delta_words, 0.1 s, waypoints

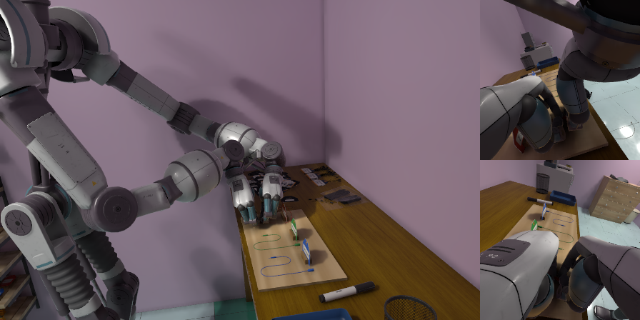R 11 525 1016, 28 96 8, -8 10 -99, 0, tips 21 53 130, 27 66 137, 9 56 78. L 37 525 1016, -26 94 -22, -18 18 97, 0, tips 23 -49 133, 28 -65 136, 9 -56 79. Base. Camera 535, -2 28 96, 100 8 0

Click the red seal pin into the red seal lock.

R right 5 down 3 away 1 tipaway 0t506516491i505478484m500500501 L left 5 down 2 near 1 tipaway 0t504478486i505521485m500500501 B500500500
